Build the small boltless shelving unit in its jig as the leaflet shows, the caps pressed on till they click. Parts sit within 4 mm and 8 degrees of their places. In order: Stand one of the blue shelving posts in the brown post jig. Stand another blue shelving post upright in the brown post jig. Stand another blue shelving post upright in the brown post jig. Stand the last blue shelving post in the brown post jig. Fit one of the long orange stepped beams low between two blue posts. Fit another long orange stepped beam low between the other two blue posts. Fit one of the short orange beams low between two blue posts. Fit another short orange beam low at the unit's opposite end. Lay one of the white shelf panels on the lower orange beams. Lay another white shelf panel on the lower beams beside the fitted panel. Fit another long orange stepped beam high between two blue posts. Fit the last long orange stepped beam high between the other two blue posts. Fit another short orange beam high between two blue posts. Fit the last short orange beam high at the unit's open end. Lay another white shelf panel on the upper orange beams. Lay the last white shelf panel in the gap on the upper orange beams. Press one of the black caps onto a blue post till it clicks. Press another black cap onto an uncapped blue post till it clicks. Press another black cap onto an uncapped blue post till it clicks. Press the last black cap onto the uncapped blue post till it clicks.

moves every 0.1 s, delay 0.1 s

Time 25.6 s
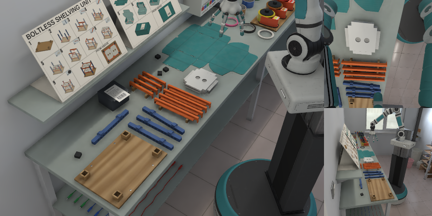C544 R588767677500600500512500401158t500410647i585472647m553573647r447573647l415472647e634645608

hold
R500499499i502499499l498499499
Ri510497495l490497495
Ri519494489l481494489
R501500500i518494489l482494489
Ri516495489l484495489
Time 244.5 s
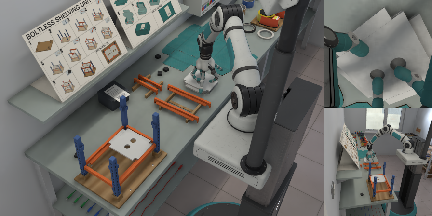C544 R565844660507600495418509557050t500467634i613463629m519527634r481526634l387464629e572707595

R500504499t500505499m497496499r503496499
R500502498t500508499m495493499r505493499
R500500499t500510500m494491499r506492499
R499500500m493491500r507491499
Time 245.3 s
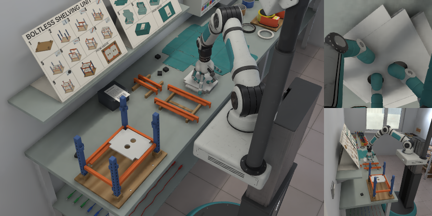C544 R564846660507600495418508557027t500481632i613463629m515517633r485517633l387464629e572708595

Rt500503497i494502505m495496497r505496496l506502505
R498500500i493503506l506502505
R499500500i494502505m494497497r506497497l506502505
Ri494502505l506502505
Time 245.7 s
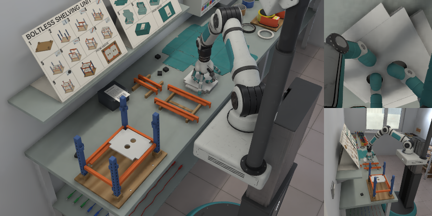C544 R563846661507600496418508557022t500484629i607465634m514514632r485514632l393465634e571709595

Ri494502505l506502505
Ri494502504l506502504
R500499499500500500500i495502503l507502504
Ri497501502l506502504
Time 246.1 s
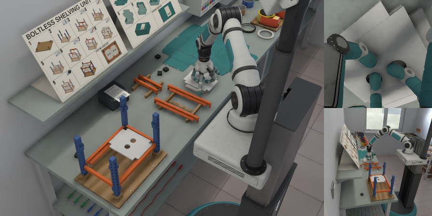C544 R563846661507600496418508557021t500484629i600468640m514514632r485514632l400468639e571709595

Ri495501503l507502504
Ri495502503l506502503
Ri497501502l504501502
Ri498501501l503501501
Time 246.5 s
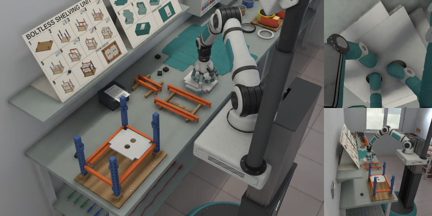C544 R563846661506600496418508557021t500484629i596469642m514514632r485514632l407470643e571709595

R501498498i498500501l503501501
R501497498500500499500i499500501
R501494498501500500500i498500501
R501491499502500502500i499500500
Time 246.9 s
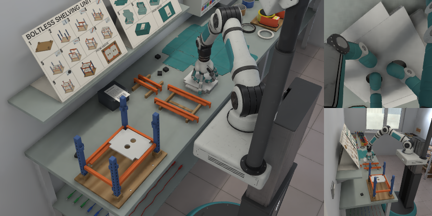C544 R563845661507600496418508557021t500484629i594469644m514514632r485514632l411471645e571708595

R501485499503500504500i502500499
R501479498504500505500i501500499
R501482498503500504500i499501500
Ri499500500
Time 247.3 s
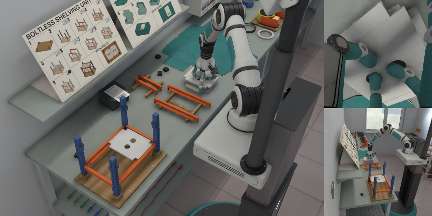C544 R564839661501600500418500557021t500484629i593470644m514514632r485514632l411471645e574701592

Ri498501501
Ri497501501
R500498499
R494493492500495501500
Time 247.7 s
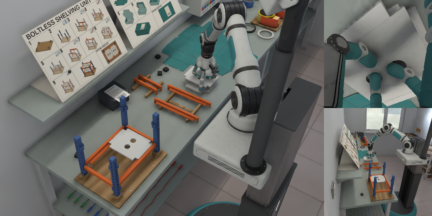C544 R564839661501600500418500557021t500484629i591471645m514514632r485514632l411471645e574701592

R486487482500489501500
R480481473500484500500
R476478468499481500500
R475477466499480501500
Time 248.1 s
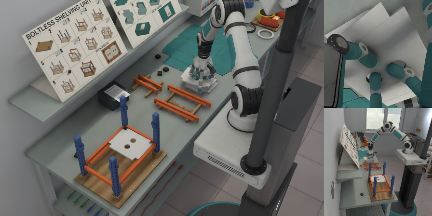C544 R556832651500600500408500538021t500484629i589471645m514514632r485514632l411471645e570692586

R475477467499480501500
R475477467500480501500
R475478466499480501500
R475478466499480501500
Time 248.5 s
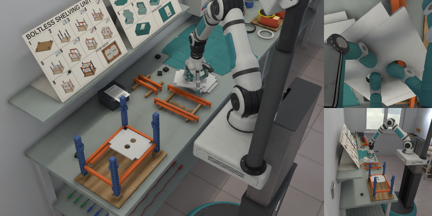C544 R545823637499600499400499509021t500484629i589471645m514514632r485514632l411471645e566681576

R475478467499480501500
R475478467499480501500
R475478467500480501500
R475478467500480501500
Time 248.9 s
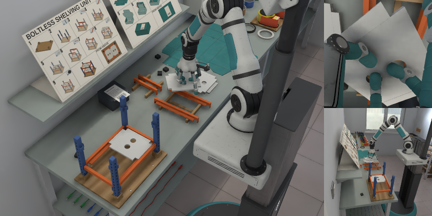C544 R535815625499600498401498483021t500484629i589471645m514514632r485514632l411471645e563674568

R475478467499481501500
R475478467499481501500
R475478467499480501500
R475478467499480501500
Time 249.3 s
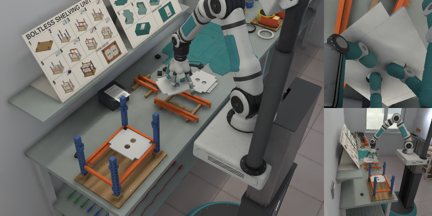C544 R523805609498600498412497452021t500484629i589471645m514514632r485514632l411471645e561666553

R475478468500480501500
R476478468500480501500
R476478467499480502500
R476478467499480502500
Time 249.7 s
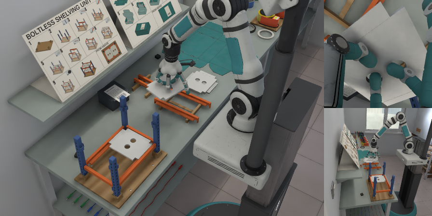C544 R512796595498600497431496428021t500484629i589471645m514514632r485514632l411471645e561661542

R476478468499480502500
R475478468500480501500
R475478468500480501500
R476478467499480502500
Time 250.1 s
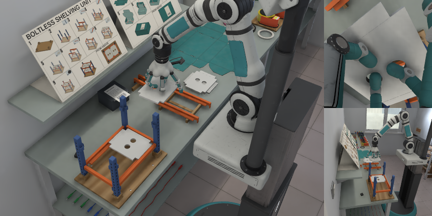C544 R502788582497600497452496412021t500484629i589471645m514514632r485514632l411471645e562658535

R476479467499481502500
R476480466500481502500
R476482466501480502500
R476486465501480502500
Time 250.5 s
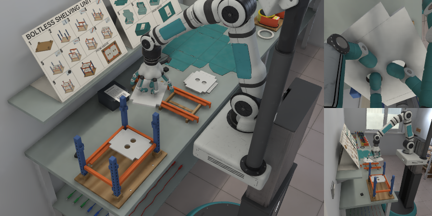C544 R491779568496600496480495402021t500484629i589471645m514514632r485514632l411471645e564656528

R476490463502480501500
R476495462502480500500
R476500462501480500500
R477508464501479500500
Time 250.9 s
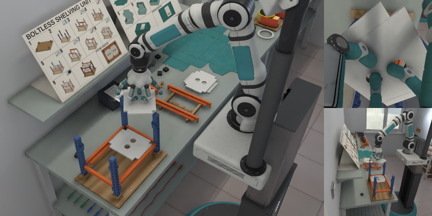C544 R479776549497600498513499401021t500484629i589471645m514514632r485514632l411471645e561656523

R478515465501479500500
R480523468501480499500
R482528471500480500500
R484532474500480500500
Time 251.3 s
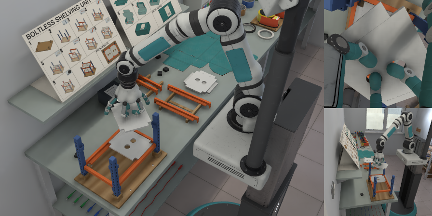C544 R470786535499600499543500410021t500484629i589471645m514514632r485514632l411471645e550660521

R485533475500480500500
R485534476500480500500
R484533476500481500500
R482532476500482500500
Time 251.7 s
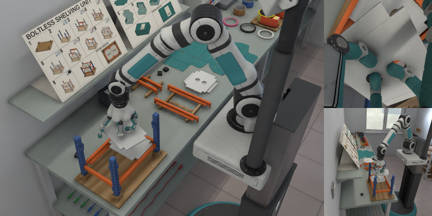C544 R462801525500600500568500426021t500484629i589471645m514514632r485514632l411471645e536668518

R479531477500484501500
R477530478500487501500
R477529478499491500500
R481526480499495500500
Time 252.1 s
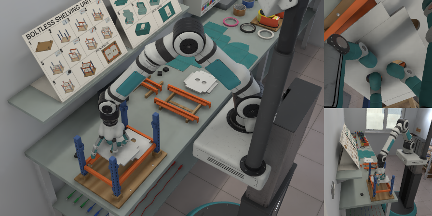C544 R452815514500600500581500441021t500484629i589471645m514514632r485514632l411471645e523678514

R486523483
R493514489
R499505496500500501500
hold
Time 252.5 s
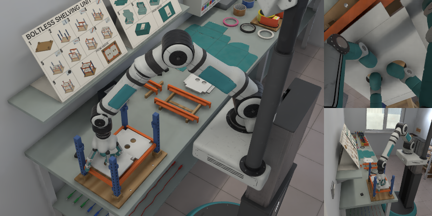C544 R448822509500600500582500443021t500484629i589471645m514514632r485514632l411471645e518684512

hold
R501498500
hold
hold
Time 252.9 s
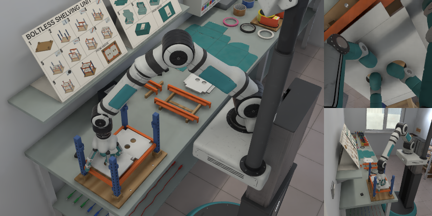C544 R448822509500600500582500443021t500484629i589471645m514514632r485514632l411471645e518684512

R503498501
hold
hold
hold
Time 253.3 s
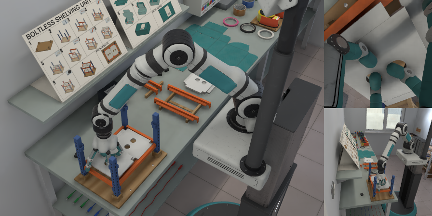C544 R449822510500600500582500443021t500484629i589471645m514514632r485514632l411471645e518684512

R501499500501500500500
R500501499504500499500
R500503499506500499500
R500504499505500499500
R501504500502500500500
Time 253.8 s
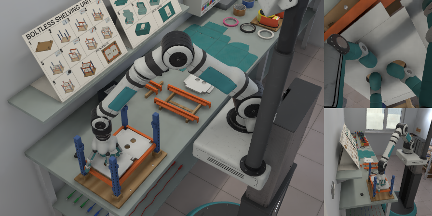C544 R448823509501600506582502443021t500484629i589471645m514514632r485514632l411471645e516685510

R502504500501500502500
R502504500502500503500
R502503500503499504500
R502502500503499504500
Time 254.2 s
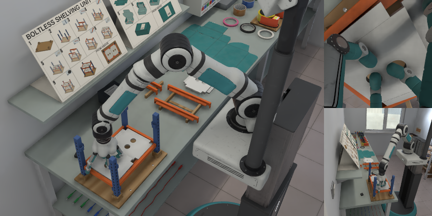C544 R448825509499600508582505443021t500484629i589471645m514514632r485514632l411471645e516686509

R502501500502500504500
R501501500502500503500
R502500500501500502500
hold
